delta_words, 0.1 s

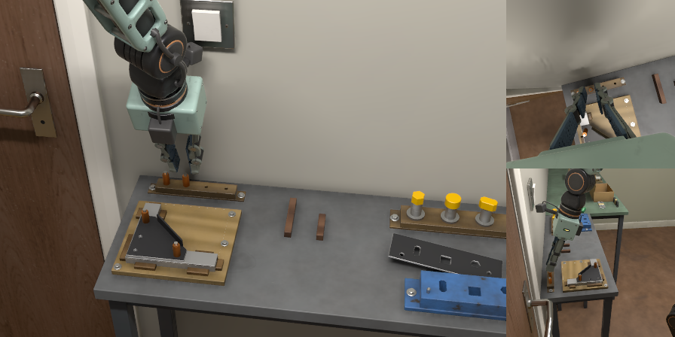R -119 757 937, 5 93 35, 99 0 -15, 21. Camera 829, -1 64 77, 100 2 0

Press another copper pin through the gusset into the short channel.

R near 1 tipaway 0
